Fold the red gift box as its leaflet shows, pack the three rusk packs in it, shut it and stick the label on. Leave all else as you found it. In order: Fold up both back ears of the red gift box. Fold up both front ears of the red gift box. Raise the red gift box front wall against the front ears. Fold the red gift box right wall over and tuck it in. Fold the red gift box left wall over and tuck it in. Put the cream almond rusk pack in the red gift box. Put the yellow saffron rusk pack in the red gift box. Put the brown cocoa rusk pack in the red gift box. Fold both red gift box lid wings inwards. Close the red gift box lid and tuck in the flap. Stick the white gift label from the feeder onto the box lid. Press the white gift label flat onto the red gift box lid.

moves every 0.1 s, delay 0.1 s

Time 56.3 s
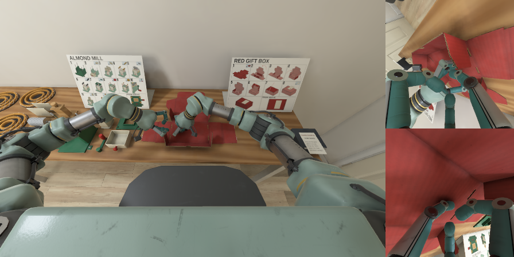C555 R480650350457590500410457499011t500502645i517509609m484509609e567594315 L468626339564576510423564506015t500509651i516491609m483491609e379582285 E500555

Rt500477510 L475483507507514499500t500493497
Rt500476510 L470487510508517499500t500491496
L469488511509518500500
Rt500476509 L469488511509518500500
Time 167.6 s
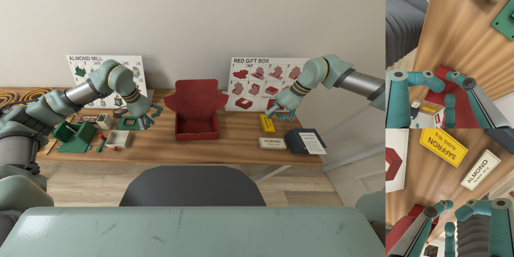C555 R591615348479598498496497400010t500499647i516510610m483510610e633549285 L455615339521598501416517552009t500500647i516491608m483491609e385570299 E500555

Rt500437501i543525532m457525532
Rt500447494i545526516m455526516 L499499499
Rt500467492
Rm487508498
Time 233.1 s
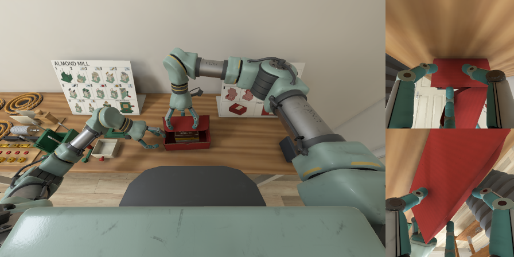C555 R490612337502598479506479402097t500444647i548529647m452529647e556553328 L458639332568573504459534585056t500536646i531482647m468482646e383604269 E500555

hold
R501501499
R501505498502500501500 Lm516509497
R501510496504500501500
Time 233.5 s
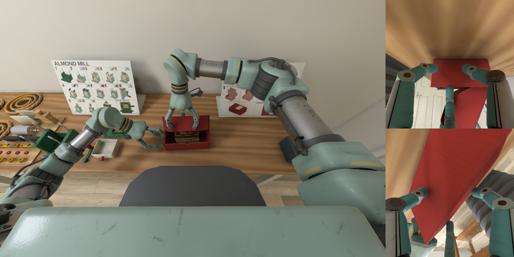C555 R490612337502598479505479402096t500444647i549528647m452528647e556554328 L458639332568573504459534585056t500536646i531482647m468482646e383604269 E500555

R501514495505500501500 Lm516510497
R502515494507500500500
R502515493508500501500
R502515493511500501500
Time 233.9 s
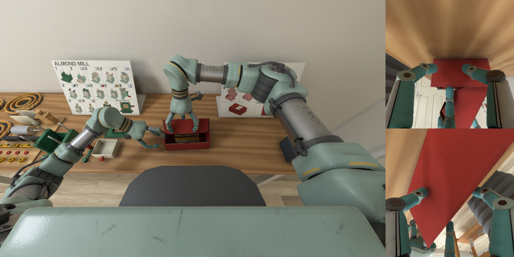C555 R490616335501599485505485401097t500444647i549528647m452528647e558557327 L458638332568573504459534585056t500536646i531482647m469482647e382604269 E500555

R501515492512500501500
R501515492512500501500m500498500
R501516492512500501500i500498500 Lm515509496
R502516493511499501500 L500505499
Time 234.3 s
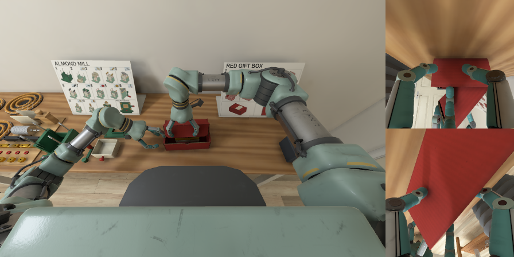C555 R490621333500600499505499400097t500443647i549528647m452529647e560560327 L458638332568573504459534585056t500536646i531482647m469482647e382604269 E500555

R502516493510499500500t500501500
R502516493508500500500i499497500
R501516492t500502500 Lm515508496
R502516491
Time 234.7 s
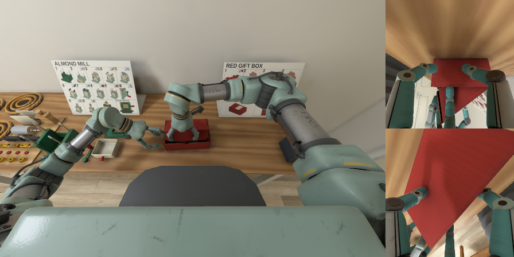C555 R490626331499599512506512401098t500442646i549528647m451529647e560563327 L458638332568573504459534585055t500536646i531482647m469483647e382604269 E500555

R502511488498500500500t500503500m500497500
R502506485497500500500
R502503482496500499500i499498500m500499500
R502502480t500506501i500501500m500501500
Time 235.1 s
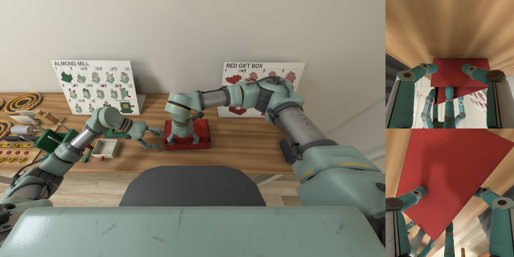C555 R490629327499599512506512401098t500441646i549526647m451526647e560565326 L458638332568573504459534585056t500536646i531482647m469481647e382604269 E500555

R502505480t500507501i500502500 Lm514509496
R502508482499500500500
R502510483500500500500t500505500m500501500
R502510485i500501500 Lm514509496
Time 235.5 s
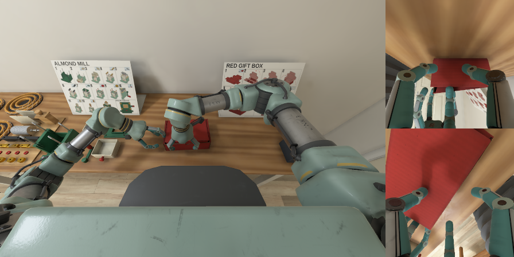C555 R491631320500599510505510401095t500445647i548527647m451527647e560567326 L458638332568573504459534585056t500536646i531482647m469482646e382604269 E500555

R501507490
Rt500502500
hold
Rt500501500
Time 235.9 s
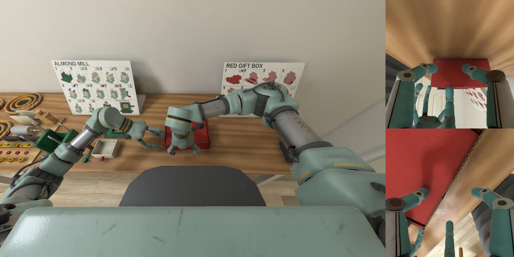C555 R491634318500599511505511401095t500446647i548528647m452528647e559569326 L458638332568573504459534585056t500536646i531482647m469482646e382604269 E500555

hold
Rt500501500
R501500499
R501497499t500505500i497498500m504498500 L500502499m513508496
R501481499t500512500i490494500m510494500 L501490500
R504464499499501501500i490494500m510494500 L503476503500500504500
R515455498498506504500t500511500i490494500m510494500e522480502 L510462516500500508500
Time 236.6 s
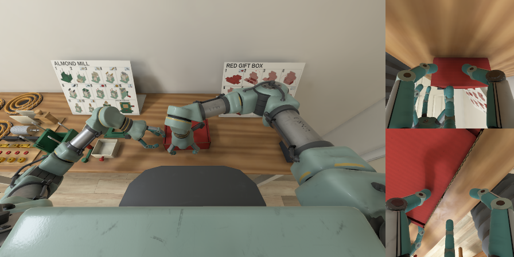C555 R491631317500599510506510401081t500453647i543524647m457524647e559568325 L458637331568574504458534584052t500536646i531482647m474485645e382604269 E500555

R531459494495512507500t500511500i490494500m511494500e544490497 L519455528499500513500m499500501
R554472490492521511500t500512500i489494500m511494500e573509486 L527454538499500516500m491494503
R572482487489527514500t500512500i489494500m511494500e596522471 L529457539499500516500m489493503
R582490485487531516500t500511500i489494500m511494500 L520470528500500511500m492495502
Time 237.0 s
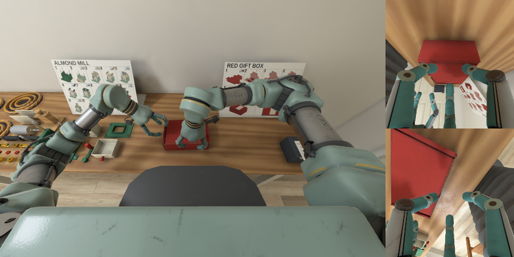C555 R506617314489599503484502401049t500469647i529517647m471516647e582565322 L466621343554584503453527584052t500536646i531482647m473485646e390593291 E500555

R583491484486532517500t500504499i494496498m506497498 L510484513500500506500
R581492483486533517500t500515494i480489491m520489491
R581492483487533517500t500504499i495497498m505497498
R581492483487533517500t500513495i484491493m516491493
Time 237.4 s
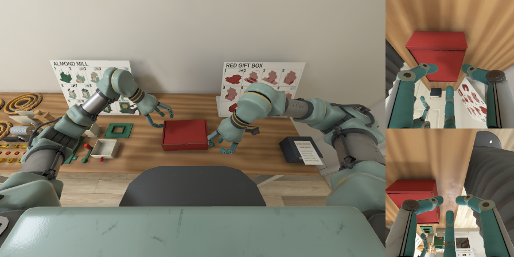C555 R534614309468595495449478417017t500482643i514508642m486508642e619574296 L467618346550587503452525584055t500536646i531482647m470482646e392589296 E500555

R583493484487532517500t500494503i506504504m493504504
R583496485487531517500i508504504m492504504
R583498485488529518500
R582501484489528518500
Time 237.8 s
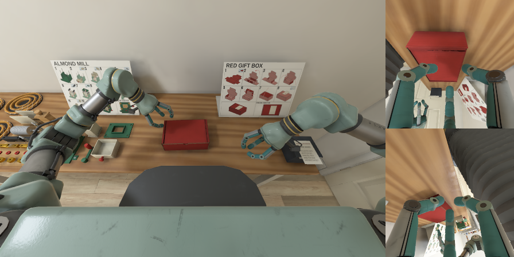C555 R562613304447585497430454445029t500477646i519511646m481511646e643562256 L467618347550587503452525584055t500536646i531482647m469482646e392589296 E500555

R582503484491526518500i502501501
R582506485493525518500e502441448
R581509487494524519500e498463465
R581511487495523520500e498484477
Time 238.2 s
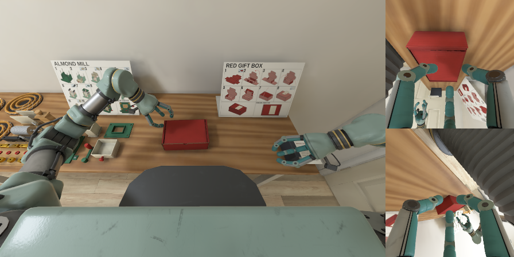C555 R591615300430571508430434473032t500476646i521512647m479512646e646540234 L467618347550587503452525584055t500536646i531482647m469482646e392589297 E500555

R580513485495522520500
R580513485496521519500
R578512485496520519500
R574512486496519518500
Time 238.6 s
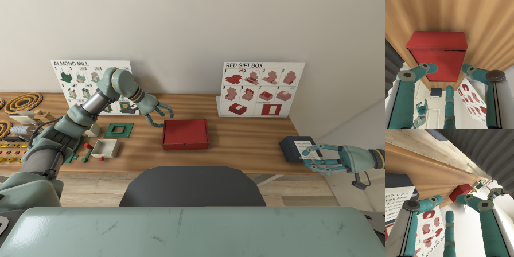C555 R615619296420556522442419493032t500476646i521512647m479512646e646539232 L467617347550587503452525584055t500536646i531482647m469482646e392589297 E500555

R569511487497518517500
R560510489497516514500
R548509491497513512500
R538508493497511510500
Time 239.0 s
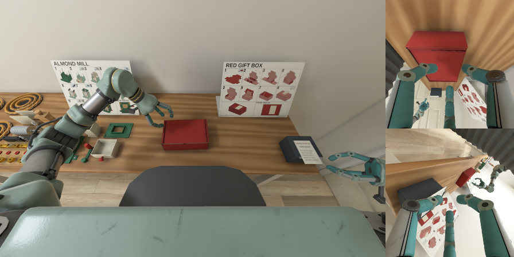C555 R641623292417539539461408508032t500476646i521512647m479512646e646553239 L467617347550587503452525584055t500536646i531482647m469482646e392589297 E500555

R533508493498509509500
R524512497498508507500
R506523505499507506500
R492527510499505504500
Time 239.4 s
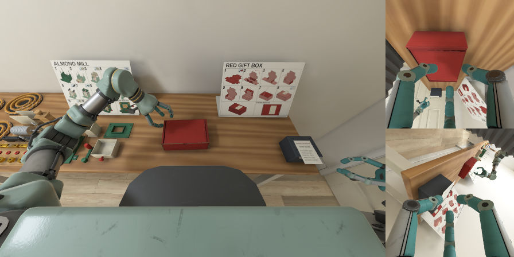C555 R651628291418532546471405515032t500476646i521512647m479512646e644569246 L467617347550587503452525584055t500536646i531482647m469482646e392589297 E500555

R489519508
hold
hold
hold
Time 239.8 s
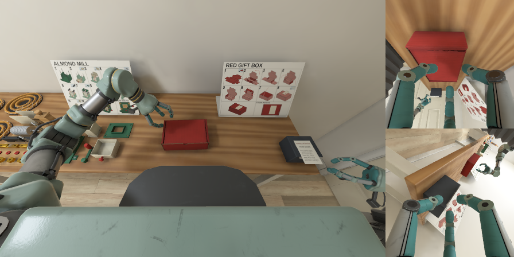C555 R648633294418531548473405516032t500476646i521512647m479512646e642573247 L467617347550587503452525584055t500536646i531482647m469482646e392589297 E500555

hold
R499499499
hold
L498499499
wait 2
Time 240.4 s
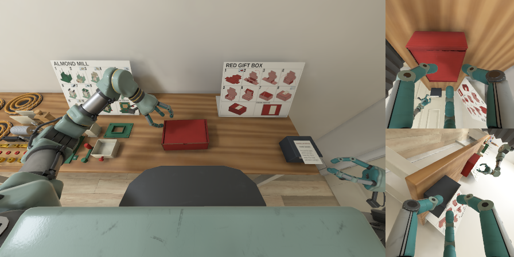C555 R648633294418531548473405516032t500476646i521512647m479512646e642573247 L467618347550587503452525584055t500536646i531482647m469482646e392589296 E500555

L498499499t500497501i499500501m500500501
Lt500482503i495501503m504502504
Lt500460499i490503507m509506507
Lt500445489i485505507m513509507
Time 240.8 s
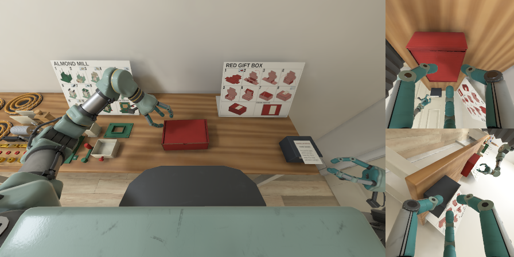C555 R648633294418531548473405516032t500476646i521512647m479512646e642573247 L466618347550587503452525584046t500525649i529482649m470483649e391589296 E500555

Lt500451482i486504505m509506505
Li490503501m509506502
Lt500487491i495502500
Lt500499499i496503499m504502499
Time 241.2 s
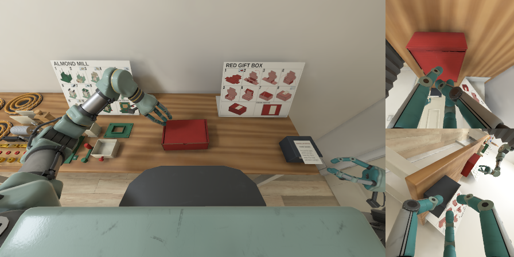C555 R648633294418531548473405516032t500476646i521512647m479512646e642573247 L466618347550587503452525584033t500470633i516486655m481490656e391589296 E500555

Lt500508506i493506493m508504492
Lt500517510i496506478m505502478
Lt500527514i501503462m502500461
Lt500522509i509498462m494496462
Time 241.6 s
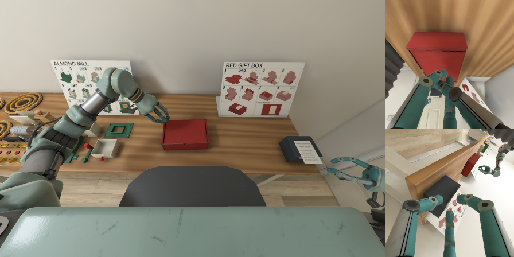C555 R648633294418531548473405516032t500476646i521512647m479512646e642573247 L466618347550587503452525584013t500477638i507493647m491495647e391589296 E500555

Lt500517508m494495476
Lt500509504i501497489m498496486
Lt500505501i502498497m497498495
Lt500504501i501499498
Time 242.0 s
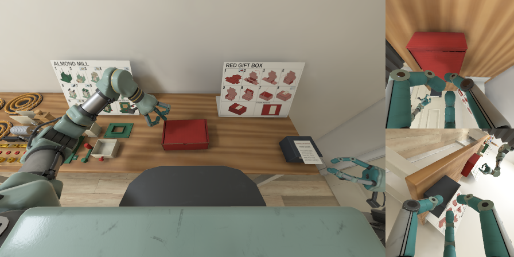C555 R648633294418531548473405516032t500476646i521512647m479512646e642573247 L466618347550587503452525584010t500496645i515491611m485492610e391589296 E500555

R495498501 Lm499499499
R488498505
R481498510
R478498513
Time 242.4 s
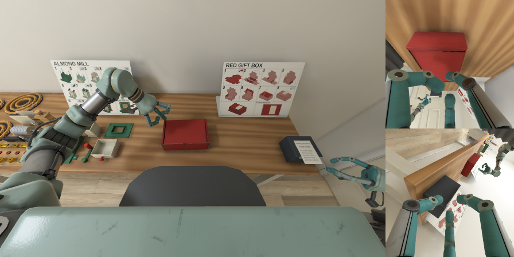C555 R647633294418531548473405516032t500476646i521512647m479512646e643572247 L466618347550587503452525584009t500500646i516491608m483491608e391589296 E500555

R477498513
R477498513
R480498510
R487498506
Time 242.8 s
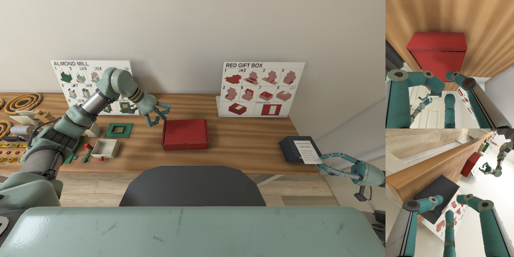C555 R640633299418531548473405516032t500476646i521512647m479512646e645565245 L466618347550587503452525584009t500500646i516491608m483491608e392589296 E500555

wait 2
R499498499
hold
Rt500504500i496498500m503498500
hold
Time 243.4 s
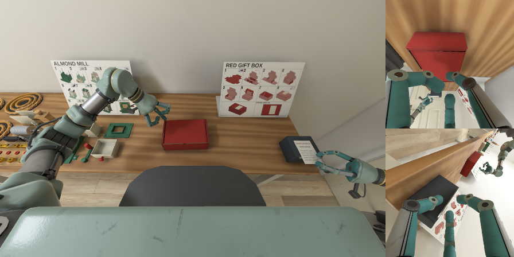C555 R637633301418531548473405516032t500476646i521512647m479512646e645563244 L466618347550587503452525584009t500500646i516491608m483491608e391589296 E500555

Rt500504500i495498500m503498500
Rt500504500i495498500m504498500
Rt500504500i496497500
Rt500504501i496497500m504498501
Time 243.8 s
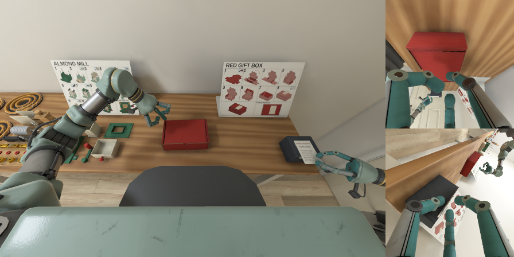C555 R637633301418531548473405516021t500482646i515509647m483509646e645563244 L466618347550587503452525584009t500500646i516491608m483491608e391589296 E500555

Rt500504501i495497500m504498501
Rt500505500i495497500m504498500
Rt500506500i495497500m505497500
Rt500506500i495497500m505497500
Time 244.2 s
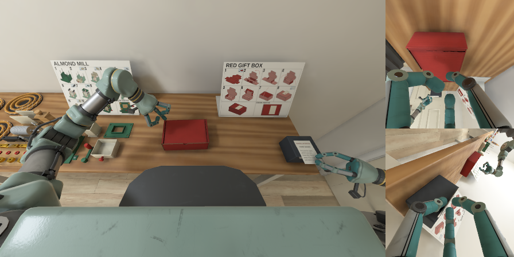C555 R637633301418531548473405516010t500487647i510506647m488507647e645563244 L466618347550587503452525584009t500500646i516491608m483491608e391589296 E500555

Rt500506500i495497500m505497500
Rt500506499i499499499m506497499
Rt500503499i498498499
Rt500505497i493495496m505495496
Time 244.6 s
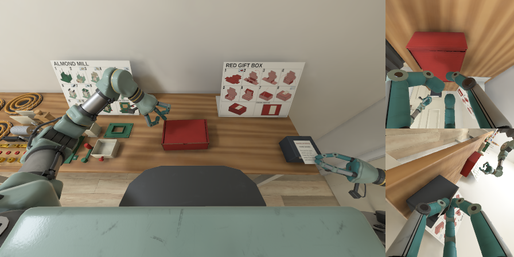C555 R637633301418531548473405516003t500491648i508505648m492506648e645563244 L466618347550587503452525584009t500500646i516491608m483491608e391589296 E500555

Rt500508495i489492493m508493494
Rt500511494i487491492m510492493
Ri488492492
hold
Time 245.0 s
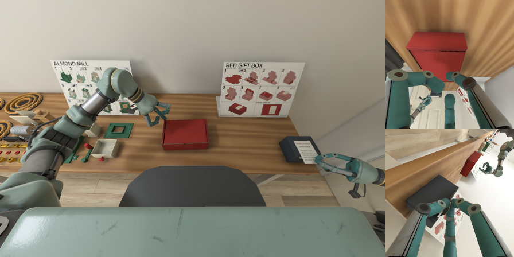C555 R637633301418531548473405516000t500492647i506504647m493505647e645563244 L466618347550587503452525584009t500500646i516491608m483491608e392589296 E500555

hold
Rm509492494
hold
hold
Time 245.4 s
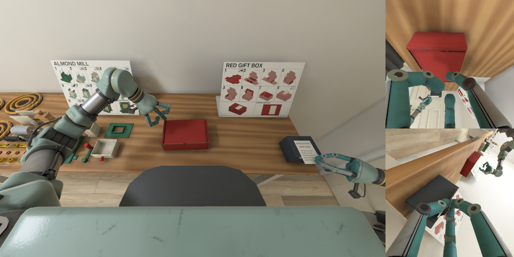C555 R637633301418531548473405515000t500492647i505504647m493505647e645563244 L466618347550587503452525584009t500500646i516491608m483491608e392589296 E500555

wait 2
R499498495
R499495488
R499493479
R499490472m511493493
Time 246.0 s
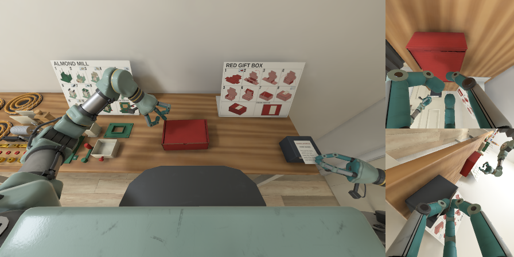C555 R636632299418531548473405516000t500492647i505504646m493505647e645561242 L466618347550587503452525584009t500500646i516491608m483491608e391589296 E500555

R499484471
R499476471
R495467472
R488460474500500501500
